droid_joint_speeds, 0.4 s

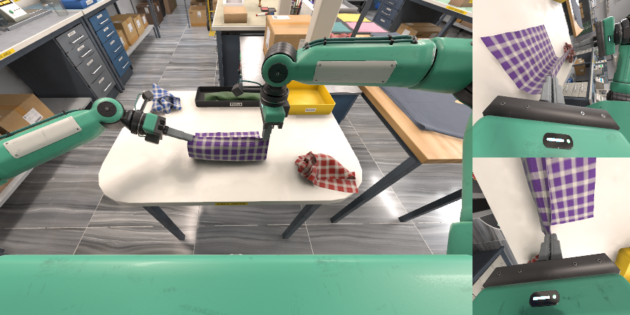R joints 105 32 -100 110 102 -84 -16, 515 -92 107, -2 1 -100, 100 3 -2, 2. L joints 64 64 -70 115 130 -48 -3, 510 150 100, 1 -90 -44, -52 -38 76, 2. Torso joints 526. Base. Head 0 52. Camera 130 1 489, 61 0 -79, 0 -100 0

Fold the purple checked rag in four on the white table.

[-0.11, -0.19, -0.04, -0.61, 0.30, -0.16, -0.48, 1.00, 0.20, -0.15, -0.17, -0.29, -0.06, -0.12, 0.38, 0.99, -0.005, 0.000, 0.000, 0.000, 0.00, 0.00]
